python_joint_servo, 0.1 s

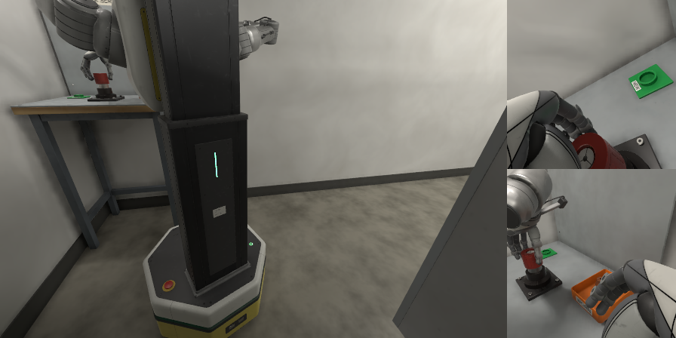R joints 85 79 -65 128 -95 45 -100, 485 -79 1052, -8 58 -81, 99 16 2, 66, tips 12 10 134, 25 92 135, 7 92 135, -11 44 71. L joints 121 47 -120 102 99 -86 146, 669 227 990, 1 -1 -100, -18 -98 1, 63, tips 12 -11 134, 25 -90 135, 7 -90 136, -11 -91 132. Torso joints 613. Base. Camera -693 218 1022, 74 -51 -43, -56 -83 1
right.servo_j([1.487, 1.385, -1.137, 2.226, -1.657, 0.791, -1.752])
right.gripper.move(0.066)
right.move_thumb(0.012, 0.010, 0.134)
right.move_index(0.025, 0.092, 0.135)
right.move_middle(0.007, 0.092, 0.135)
right.move_ring(-0.011, 0.044, 0.071)
left.servo_j([2.106, 0.812, -2.092, 1.789, 1.730, -1.504, 2.549])
left.gripper.move(0.063)
left.move_thumb(0.012, -0.011, 0.134)
left.move_index(0.025, -0.090, 0.135)
left.move_middle(0.007, -0.090, 0.136)
left.move_ring(-0.011, -0.091, 0.132)
torso.move(0.613)
base.move(0.000, 0.000, 0.000)

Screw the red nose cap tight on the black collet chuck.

right.servo_j([1.487, 1.385, -1.136, 2.227, -1.656, 0.790, -1.753])
left.servo_j([2.083, 0.685, -2.109, 1.528, 2.036, -1.661, 2.794])
left.move_thumb(0.012, -0.010, 0.133)
